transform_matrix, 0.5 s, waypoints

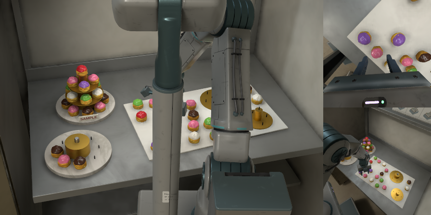R 460 117 69, -3 -8 -100, 96 -26 0, 52. Camera -719 163 1068, 79 0 -61, 0 -100 1
matrix: 0.261 0.965 -0.025 0.460 0.961 -0.263 -0.082 0.117 -0.086 -0.003 -0.996 0.069; gripper: 0.052

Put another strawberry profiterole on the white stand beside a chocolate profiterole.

matrix: 0.262 0.965 -0.025 0.460 0.961 -0.263 -0.082 0.117 -0.086 -0.003 -0.996 0.027
